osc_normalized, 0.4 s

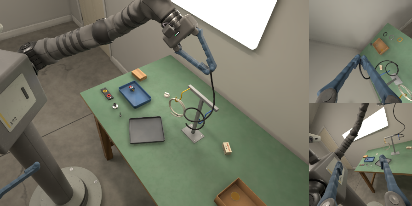R 305 -228 1259, 16 98 -7, 94 -17 -29, 124. L 797 108 1422, 76 -31 -57, -61 -5 -79, 2. Camera 750 -452 1850, -14 66 -74, 97 24 3

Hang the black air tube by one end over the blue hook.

[0.000, 0.000, 0.000, 0.000, 0.000, 0.000, -1.00, 0.106, 0.073, 0.003, 0.016, -0.062, 0.104, 1.00]
